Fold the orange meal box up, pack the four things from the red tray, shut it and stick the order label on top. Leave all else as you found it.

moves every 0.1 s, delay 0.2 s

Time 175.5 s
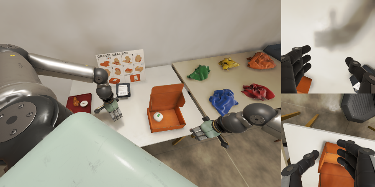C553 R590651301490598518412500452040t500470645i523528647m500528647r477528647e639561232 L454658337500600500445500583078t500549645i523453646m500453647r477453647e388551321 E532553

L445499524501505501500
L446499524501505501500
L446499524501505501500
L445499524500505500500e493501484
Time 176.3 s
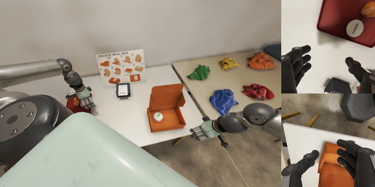C553 R590651301491598518412500452040t500470645i523528647m500528647r477528647e639561232 L407658359501600500457501590078t500549645i523453646m500453647r477453647e377552301 E532553

L465508515500503501500
L478514509500502501500
L491520503
L498518499
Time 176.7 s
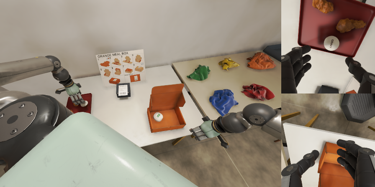C553 R590651301491598518412500452040t500470645i523528647m500528647r477528647e639561232 L390660367500600499462501592078t500549645i523453646m500453647r477453647e378552304 E532553

L501507499501500500500
hold
hold
L500499498
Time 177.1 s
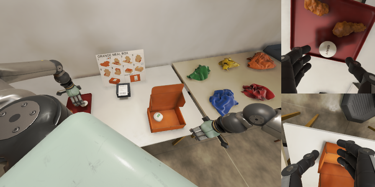C553 R590651301491598518412500452040t500470645i523528647m500528647r477528647e639561231 L387667368500600500463500593078t500549645i523453646m500453647r477453647e379552307 E532553

L500504499t500497500i500504500m500503500r500503500
L501513499t500495500i500505500m500505500r500504500
L501520499i500505500m500505500r500504500
L500523499m500504500r500504500
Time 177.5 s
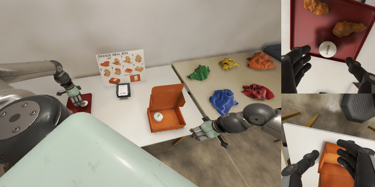C553 R590651301491598518412500452040t500470645i523528647m500528647r477528647e639561232 L387668368500600500463500593078t500549645i523454646m500453647r477453647e380552308 E532553

L500522499
L501521499t500501500m500501500r500500499
L501519498t500497500i500503500m500502500r500501500
L501518499t500499500i500501500m500501500
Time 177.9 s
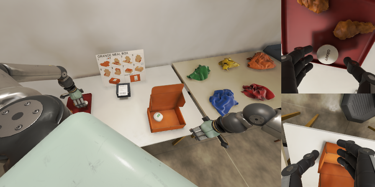C553 R590651301491598518412500452040t500470645i523528647m500528647r477528647e639561232 L387678368500600500463500593069t500545645i523458647m500458647r477458647e383553314 E532553

L500513499
Lt500499500
hold
hold
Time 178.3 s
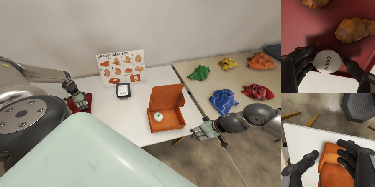C553 R590651301491598518412500452040t500470645i523528647m500528647r477528647e639561232 L387686368500600500463500593067t500544645i523460647m500459647r477459647e387554320 E532553

hold
hold
hold
L501498499
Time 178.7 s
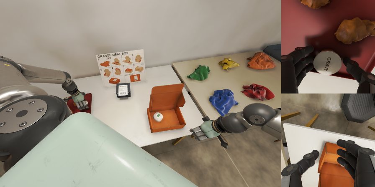C553 R590651301491598518412500452040t500470645i523528647m500528647r477528647e639561232 L387686368500600500463500593066t500543645i523460647m500459647r477459647e387554320 E532553

hold
L501499498
hold
hold
Lt500499500i500502500m500502500r500502500
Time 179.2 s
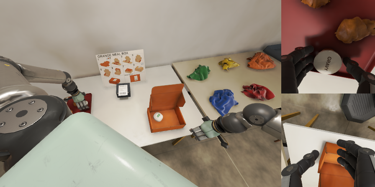C553 R590651301491598518412500452040t500470645i523528647m500528647r477528647e639561232 L387686368500600500463500593066t500543645i523460647m500459647r477459647e387554320 E532553

Lt500495500i500505500m500505500r500505500
Lt500492500i500509500m500509500r500508500
Lt500489500i500511500m500511500r500511500
Lt500488500i500512500m500512500r500512500
Lt500488500i500512500m500512500r500512500
Lt500499499i500499500m500501500r500500499
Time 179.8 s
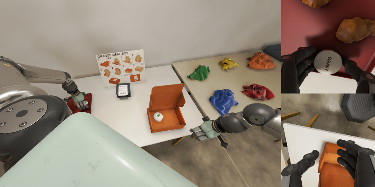C553 R590651301491598518412500452040t500470645i523528647m500528647r477528647e639561232 L388686368500600500463500593053t500537645i523467647m500467647r477466647e387554320 E532553

Lt500497499i500498500m500503499r500498500
Lt500494498i500498499m500505498r500498499
Lt500492498i500501499m500506498r500501499
Lt500491498i500504499m500508498r500504499
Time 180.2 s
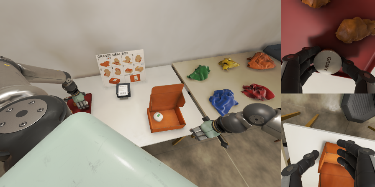C553 R590651301491598518412500452040t500470645i523528647m500528647r477528647e639561232 L387686368500600500463500593047t500533645i523473647m500469647r477472646e387554320 E532553

Lm500509499
Lm500510498
Li500502500m500511498r500502500
hold
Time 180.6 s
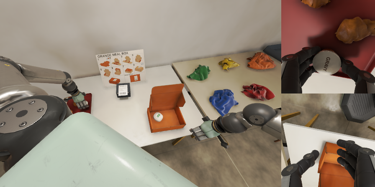C553 R590651301491598518412500452040t500470645i523528647m500528647r477528647e639561232 L388686368500600500463500593044t500530644i523476646m500468647r477475646e387554320 E532553

L500497499t500493499i500502500m500512498r500502500
L500489499
L501480499
L500473498
L500467498
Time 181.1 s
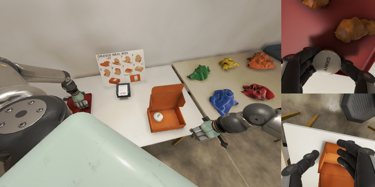C553 R590651301491598518412500452040t500470645i523528647m500528647r477528647e639561231 L387683368500600500463500593044t500530645i523476646m500468647r477476646e386554318 E532553

L504459497
L510454495500498500500
L523465489500494500500
L538479483500490500500
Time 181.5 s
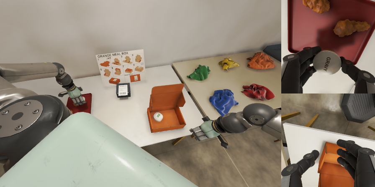C553 R590651301491598518412500452040t500470645i523528647m500528647r477528647e639561232 L389668368500600501462500593044t500530645i523476646m500469647r477476646e381551309 E532553

L549491478499488500500
L554496477499487500500
L556498475499486499500
L556498475500485499500
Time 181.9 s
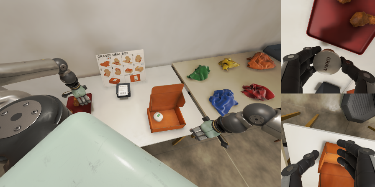C553 R590651301491598518412500452040t500470645i523528647m500528647r477528647e639561232 L406660360500600500449500586044t500530645i523476646m500469647r477476646e377550303 E532553

L554498475500486500500
L555498475500486500500
L556498475499485499500
L556498475499485499500
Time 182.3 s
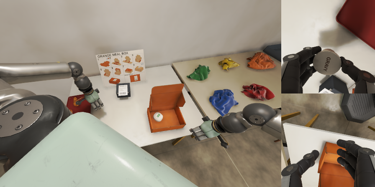C553 R590651301491598518412500452040t500470645i523528647m500528647r477528647e639561232 L432660349499600501430499572044t500530645i523476646m500469647r477476646e381550311 E532553

L556498475500486499500
L555498475500486500500e533505542
L555498474500486500500e543504546
L555497476500486499500
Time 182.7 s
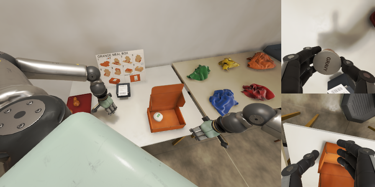C553 R590651301491598518412500452040t500470645i523528647m500528647r477528647e639561232 L453659339500600500418500557044t500530645i523476646m500469647r477476646e388552322 E532553

L555497475499485499500
L555498474499485500500e563505541
L556498474499485500500e571503537
L556498475500485499500e573505528
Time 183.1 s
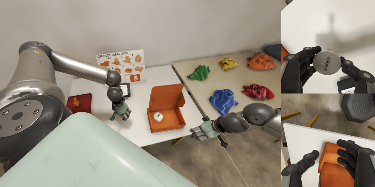C553 R590651301491598518412500452040t500470645i523528647m500528647r477528647e639561232 L477658329500600500408500539044t500530645i523476646m500469647r477476646e409554340 E532553

L556498477500485499500e573508519
L556498479500485500500e571507514
L556499485499484500500e567505506
L558499493499482499500e562500500
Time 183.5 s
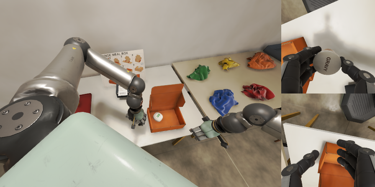C553 R590651301491598518412500452040t500470645i523528647m500528647r477528647e639561232 L504658318500600500401500515044t500530645i523476646m500469647r477476646e448557354 E532553

L559500502500481499500e556497497
L556501508500481499500
L551501509500483499500
L545501509500484499500
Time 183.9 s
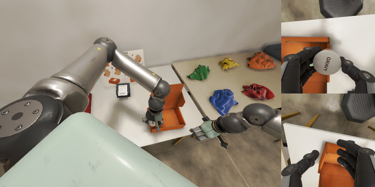C553 R589651301490598518412500452040t500470645i523528647m500528647r477528647e638561232 L529659318500600500401500487044t500530645i523476646m500469647r477476646e472557353 E532553

L529503509500486500500
L513506509500489500500
L502516506500493499500
L498528503500496499500
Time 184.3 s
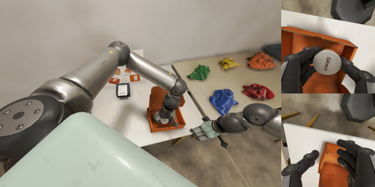C553 R589651301490598518412500452040t500470645i523528647m500528647r477528647e638561232 L542660322499600500405499469044t500530645i523476646m500469647r477476646e481559351 E532553

L497534501
L498534500e505518494
L499527500
L500519500
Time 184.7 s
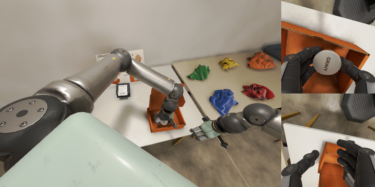C553 R590651300490598518412500452040t500470645i523528647m500528647r477528647e638561231 L543674323500600499407499464044t500530645i523476646m500469647r477476646e483568348 E532553

L499515499
L498514499
L498514499
L499512500
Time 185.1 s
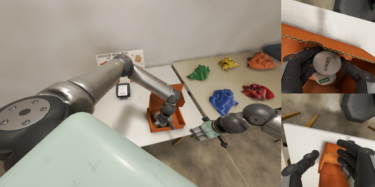C553 R589652301490598518412500452040t500470645i523528647m500528647r477528647e638561232 L543681323500600499407500464044t500530645i523476646m500469647r477476646e484572347 E532553

L499507500
L499502500501500500500
hold
hold
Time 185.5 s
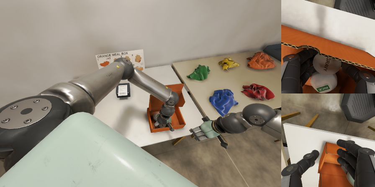C553 R589652301490598518412500452040t500470645i523528647m500528647r477528647e638561232 L542686323500600500407500464044t500530645i523476646m500469647r477476646e484575346 E532553

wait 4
Lt500496500m500506499
L498500499t500499500i500501500m500501500r500501500
Lt500501500i500499500m500499500r500499500
hold
